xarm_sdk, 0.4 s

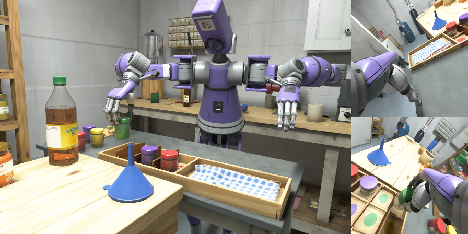R 619 -262 161, 0 0 -100, 96 -29 0, 47, tips 15 15 124, 21 77 125, 3 78 126, -13 70 122. L 493 268 163, 9 -1 -100, -99 11 -9, 96, tips 15 12 123, 21 -106 124, 4 -106 125, -12 -107 121. Base. Camera 1385 151 333, -94 -27 -18, -28 96 3
right.set_servo_cartesian([619.5, -262.0, 160.7, -179.8, -0.1, 73.3])
right.set_gripper_position(420)
right.move_thumb(15.4, 14.9, 124.2)
right.move_index(21.0, 76.7, 125.4)
right.move_middle(3.3, 78.0, 125.8)
right.move_ring(-12.8, 70.1, 121.8)
left.set_servo_cartesian([492.6, 268.2, 163.0, -174.9, 0.3, -96.5])
left.set_gripper_position(850)
left.move_thumb(15.3, 12.1, 123.0)
left.move_index(21.1, -106.2, 124.0)
left.move_middle(4.1, -106.3, 125.2)
left.move_ring(-12.3, -107.2, 121.4)
base.move(0.0, 0.0, 0.0)

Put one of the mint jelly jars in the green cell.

right.set_servo_cartesian([642.5, -217.8, 138.6, -179.9, 0.0, 73.3])
right.set_gripper_position(292)
right.move_thumb(16.2, 46.8, 115.6)
right.move_index(20.3, 57.8, 121.5)
right.move_middle(4.0, 64.4, 122.6)
right.move_ring(-12.6, 68.7, 121.5)
left.set_servo_cartesian([492.4, 268.3, 162.4, -175.0, 0.2, -96.5])
left.move_thumb(15.2, 11.8, 123.2)
left.move_index(21.0, -106.1, 124.0)
left.move_middle(4.1, -106.5, 125.2)
left.move_ring(-12.2, -107.3, 121.4)
